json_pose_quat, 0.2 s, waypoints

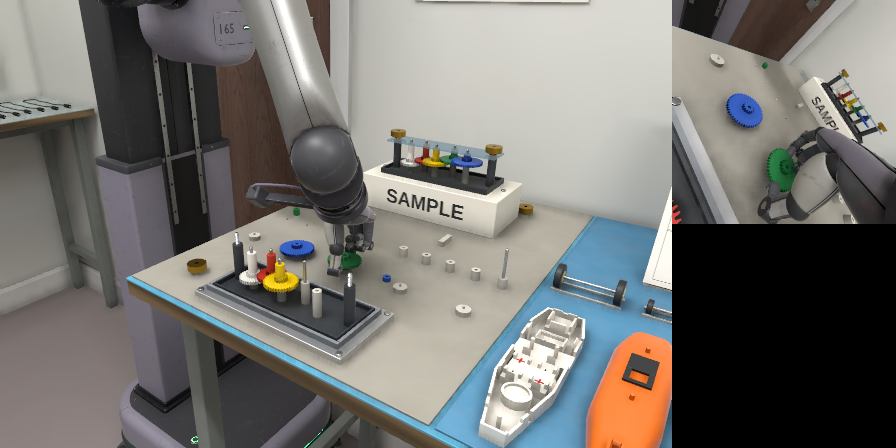R 457 -142 8, 0 0 -100, -26 96 0, 23, tips 13 14 90, 14 64 91, 5 37 58, -9 34 52. Base. Camera 822 -649 342, -55 73 -40, 80 60 0
{"arm": {"position": [0.457, -0.142, 0.008], "rotation": [0.001, -0.132, 0.991, 0.000], "gripper": 0.023, "thumb": [0.013, 0.014, 0.090], "index": [0.014, 0.064, 0.091], "middle": [0.005, 0.037, 0.058], "ring": [-0.009, 0.034, 0.052]}, "base": [0.000, 0.000, 0.000]}

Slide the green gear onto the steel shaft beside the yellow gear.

{"arm": {"position": [0.457, -0.142, 0.023], "gripper": 0.008, "thumb": [0.014, 0.021, 0.089], "index": [0.015, 0.057, 0.089], "middle": [0.005, 0.037, 0.056], "ring": [-0.009, 0.034, 0.051]}}
